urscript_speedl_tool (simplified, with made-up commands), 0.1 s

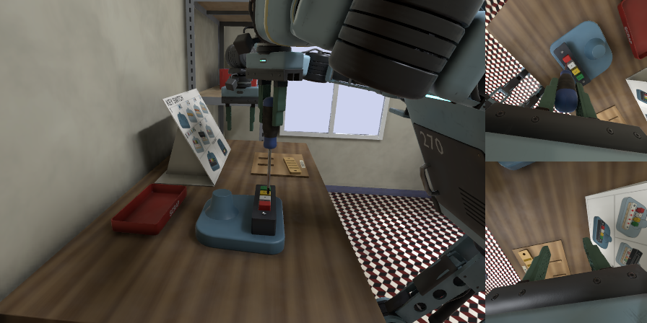R -2 183 906, 2 100 0, -100 2 9, 58. L 58 98 576, 1 100 0, -57 1 82, 29. Base. Camera 364, 1 31 95, 100 -2 0

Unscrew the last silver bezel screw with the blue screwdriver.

right: speedl(in_tool([0.000, 0.000, 0.000, 0.00, 0.00, 0.00]), a=5)
right: rq_move(120)
left: speedl(in_tool([0.023, -0.067, 0.013, 0.08, 0.00, 2.05]), a=5)
left: rq_move(255)
set_base([0.000, 0.000, 0.00])
